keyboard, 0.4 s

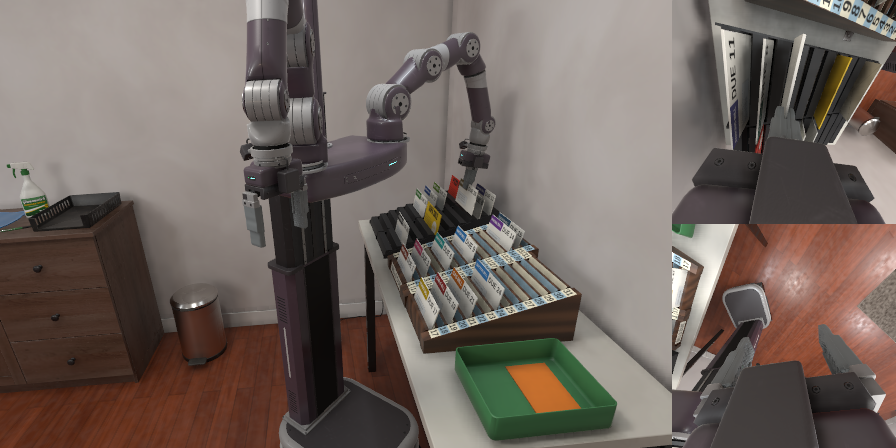R -115 277 683, 0 100 -1, -64 0 -77, 94. L 459 446 1441, -18 98 -1, -98 -18 -7, 2. Base. Camera 671, -2 37 93, 100 5 0

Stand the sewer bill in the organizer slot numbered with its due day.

R> s1 L> d3 r12 s85 x2
